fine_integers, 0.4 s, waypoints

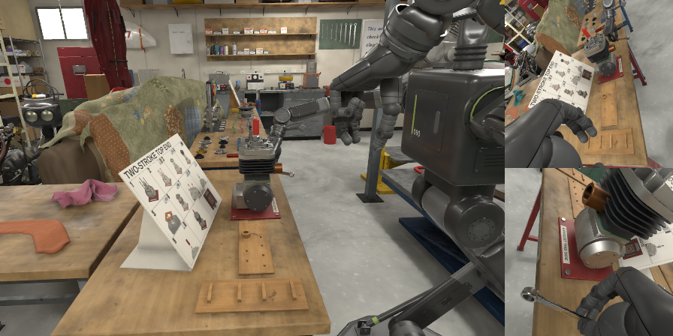R 456 -405 79, 0 -3 -100, 50 87 -3, 0, tips 14 39 124, 24 52 125, 6 54 125, -10 43 56, -22 41 51. L 348 328 387, 0 0 -100, -51 86 0, 34, tips 15 -22 124, 24 -71 125, 6 -71 125, -10 -40 66, -21 -39 60. Base. Camera 505 782 499, 3 -94 -33, -100 -2 -2
45589,-40492,7910,8068,30242,-474,0,1449,3915,12418,2398,5163,12549,620,5424,12475,-982,4253,5603,-2182,4146,5104,34760,32844,38694,8222,-30290,19,3361,1502,-2246,12395,2371,-7094,12530,605,-7120,12521,-981,-4029,6582,-2143,-3881,5989,0,0,0

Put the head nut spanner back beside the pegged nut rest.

34156,-31584,8074,493,31168,-1925,0,1906,6115,11519,2010,3803,11899,542,4459,11963,-993,4277,5599,-2143,4147,5093,34681,32868,38708,8224,-30294,25,3379,1492,-2263,12393,2368,-7100,12528,553,-7068,12475,-985,-4044,6579,-2122,-3873,5990,3,-9,0
